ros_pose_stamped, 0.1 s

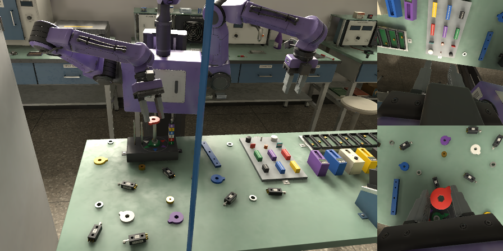R 397 -9 220, 44 25 -86, 50 -87 0, 43. L 315 476 311, -12 -2 -99, 11 -99 0, 36. Base. Camera 1261 72 698, -86 4 -51, 1 100 5
right_pose: {position: {x: 0.3969, y: -0.0092, z: 0.2203}, orientation: {x: -0.933, y: -0.250, z: -0.252, w: 0.065}}
right_gripper: {position: 0.0426}
left_pose: {position: {x: 0.3149, y: 0.4759, z: 0.3113}, orientation: {x: 0.997, y: 0.054, z: -0.060, w: 0.005}}
left_gripper: {position: 0.0360}
base: {forward: 0.0000, left: 0.0000, turn_left: 0.000}

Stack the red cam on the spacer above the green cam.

right_pose: {position: {x: 0.3793, y: -0.0124, z: 0.2172}, orientation: {x: -0.840, y: -0.476, z: -0.228, w: 0.126}}
right_gripper: {position: 0.0327}
left_pose: {position: {x: 0.2544, y: 0.4743, z: 0.2768}, orientation: {x: 0.984, y: 0.115, z: -0.133, w: 0.015}}
